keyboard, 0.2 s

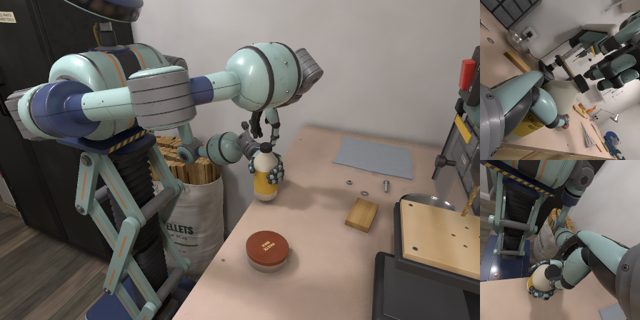R 69 323 704, 0 100 -2, -56 2 83, 48, tips 15 15 124, 24 78 125, 6 78 125, -10 40 66. L 63 414 675, -33 -1 -94, -94 2 33, 35, tips 15 -22 123, 22 -76 124, 4 -67 123, -13 -72 121. Camera 529, 0 49 87, 100 0 0

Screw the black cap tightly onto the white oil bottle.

R> f8 s1 L> r1 s2 k3 j1 x14
